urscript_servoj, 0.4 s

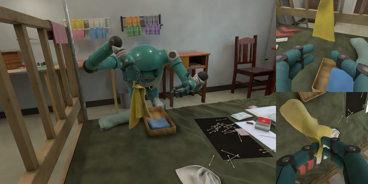R joints 110 74 -37 93 90 -89 -22, 656 -212 382, 36 33 -87, 31 84 45, 0, tips 0 -12 146, 12 5 148, -12 5 147. L joints 69 30 3 99 84 -75 44, 612 40 267, 22 -93 -29, -97 -22 -2, 30, tips 0 24 146, 12 -23 147, -12 -23 146. Torso joints 171. Base. Camera 1448 -365 597, -93 19 -32, 22 97 -6
servoj([1.9229, 1.2884, -0.6491, 1.6297, 1.5679, -1.5473, -0.3772]) # right
rq_move(254) # right
set_thumb([0.000, -0.012, 0.146]) # right
set_index([0.012, 0.005, 0.148]) # right
set_middle([-0.012, 0.005, 0.147]) # right
servoj([1.2030, 0.5161, 0.0492, 1.7300, 1.4638, -1.3157, 0.7725]) # left
rq_move(195) # left
set_thumb([0.000, 0.024, 0.146]) # left
set_index([0.012, -0.023, 0.147]) # left
set_middle([-0.012, -0.023, 0.146]) # left
set_torso([0.171])
set_base([0.000, 0.000, 0.0000])

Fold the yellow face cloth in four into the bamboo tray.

servoj([1.8544, 1.3128, -0.5910, 1.6377, 1.6138, -1.4754, -0.7016]) # right
rq_move(255) # right
set_thumb([0.000, 0.001, 0.141]) # right
set_index([0.012, -0.006, 0.143]) # right
set_middle([-0.012, -0.003, 0.143]) # right
servoj([1.1853, 0.4997, 0.0529, 1.7530, 1.4713, -1.3042, 0.7889]) # left
rq_move(194) # left
set_thumb([0.000, 0.025, 0.146]) # left
